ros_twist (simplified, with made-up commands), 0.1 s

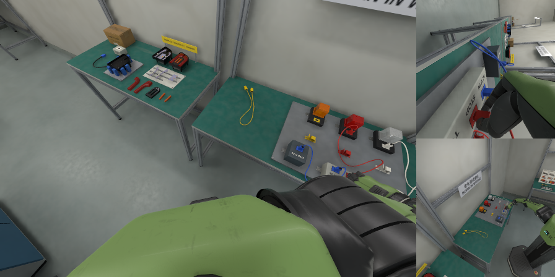R 150 -705 62, 58 -48 -65, 65 76 2, 5, tips 16 32 124, 16 59 126, 7 46 63, -11 43 56. Base. Camera 114 -9 708, 48 -9 -87, -18 -98 0

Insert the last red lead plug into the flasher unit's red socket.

twist: {linear: {x: 0.000, y: 0.000, z: 0.000}, angular: {x: 0.00, y: 0.00, z: 0.00}}
gripper: {position: 0.000}
thumb: {thumb_x: 0.000, thumb_y: 0.000, thumb_z: 0.000}
index: {index_x: 0.000, index_y: 0.000, index_z: 0.000}
middle: {middle_x: 0.000, middle_y: 0.000, middle_z: 0.000}
ring: {ring_x: 0.000, ring_y: 0.000, ring_z: 0.000}
cmd_vel: {linear: {x: 0.000, y: 0.000}, angular: {z: 0.00}}
